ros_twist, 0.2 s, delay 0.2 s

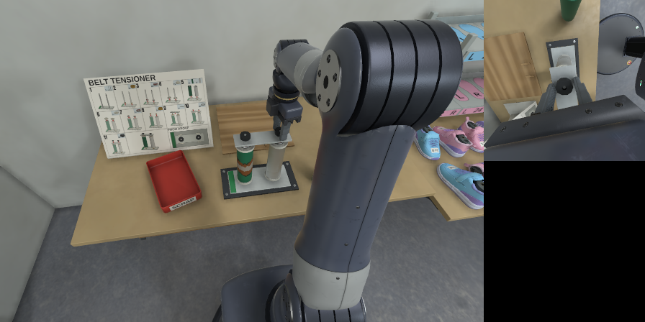R 503 -39 243, 0 -1 -100, -98 -18 0, 38. Base. Head -8 51. Camera 16 143 729, 62 -9 -78, -14 -99 0

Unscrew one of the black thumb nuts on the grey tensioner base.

twist: {linear: {x: 0.000, y: 0.000, z: 0.000}, angular: {x: 0.00, y: -0.01, z: -2.17}}
gripper: {position: 0.038}
cmd_vel: {linear: {x: 0.000, y: 0.000}, angular: {z: 0.00}}
head: {pan: 0.00, tilt: 0.00}
